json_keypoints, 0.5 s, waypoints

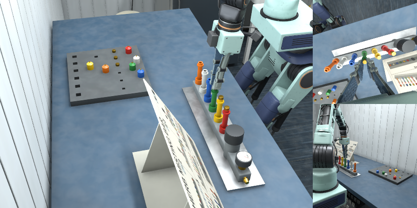R 428 404 154, 10 0 -99, 0 100 0, 14. Base. Camera 794 1314 834, -15 -77 -62, -98 20 -1
{"arm": {"points": [415.9, 404.1, 273.5, 428.4, 387.1, 154.1, 428.4, 420.8, 154.1]}, "base": [0.0, 0.0, 0.000]}

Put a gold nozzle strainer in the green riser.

{"arm": {"points": [415.9, 404.0, 267.5, 428.3, 379.5, 148.1, 428.4, 428.4, 148.1]}, "base": [-0.1, 0.2, 0.000]}
